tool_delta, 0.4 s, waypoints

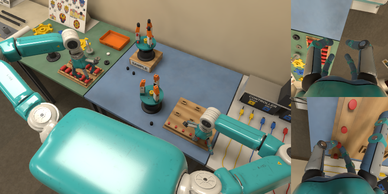R 252 895 364, -1 100 1, 88 0 48, 10, tips 0 -15 124, 96 0 109, 0 8 124, -93 0 111. L -324 708 640, 0 100 0, 48 0 -88, 44, tips 0 29 123, 29 0 123, 0 -29 123, -29 0 123. Base. Camera 932, -2 82 57, 100 2 0

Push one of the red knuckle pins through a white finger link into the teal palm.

R501499480500500500490t500508495i494500505m500483490r503500502 L500500500500500500501t500500500i500500500m500500500r500500500 B500500500
